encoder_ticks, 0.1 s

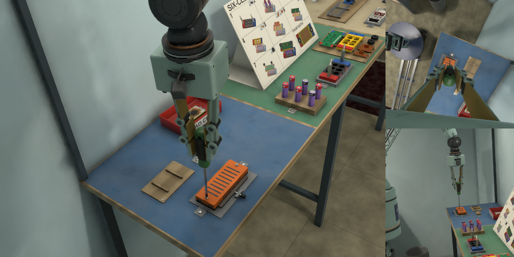R joints -12 32 127 -7 21 -85, 608 110 192, 0 -4 -100, 97 24 -1, 30. Torso joints 220. Base. Camera 186 601 771, 52 -58 -63, -78 -61 -8
1909,2414,3496,1969,2288,1080,30,220,0,0,2048

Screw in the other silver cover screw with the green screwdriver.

1912,2418,3491,1990,2298,1293,0,220,0,0,2048
